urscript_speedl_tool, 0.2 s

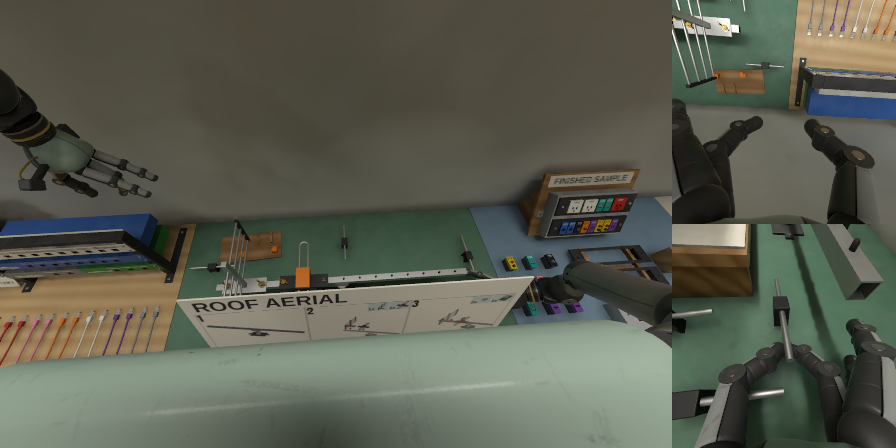R 431 809 223, -80 60 9, 0 -15 99, 0, tips 0 -7 144, 23 76 146, 0 4 147, -23 81 144. L -509 433 350, 0 100 0, -100 0 -5, 48, tips 0 33 145, 23 -103 129, 0 -32 146, -23 -102 129. Base. Camera 846, 0 85 52, 100 0 0

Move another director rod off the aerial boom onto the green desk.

speedl(in_tool([-0.015, -0.011, 0.010, 0.00, 0.00, 0.00]), a=5) # right
rq_move(255) # right
set_thumb([0.000, -0.019, 0.004]) # right
set_index([0.000, 0.025, -0.010]) # right
set_middle([0.000, 0.020, 0.010]) # right
set_ring([0.000, 0.019, -0.008]) # right
speedl(in_tool([0.000, 0.000, 0.000, 0.00, 0.00, 0.00]), a=5) # left
rq_move(158) # left
set_thumb([0.000, 0.000, 0.000]) # left
set_index([0.000, 0.000, 0.000]) # left
set_middle([0.000, 0.000, 0.000]) # left
set_ring([0.000, 0.000, 0.000]) # left
set_base([0.000, 0.000, 0.00])
